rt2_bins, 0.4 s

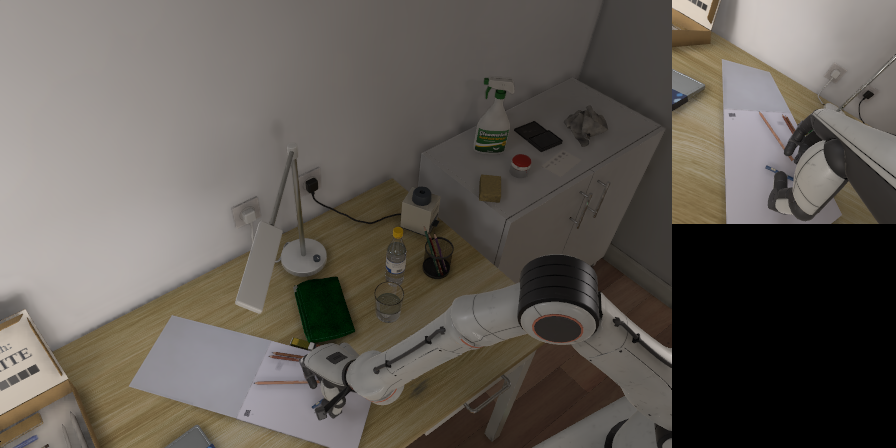R 532 458 43, 1 13 -99, 99 12 3, 18, tips 24 39 155, 24 94 156, 9 62 106, -14 57 93, -30 55 84. Camera -53 665 1271, 63 -28 -73, -44 -90 -3

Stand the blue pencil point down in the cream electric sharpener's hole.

0 131 128 112 128 128 128 238 128 132 127 129 122 128 128 128 128 128 128 128 128 128 128
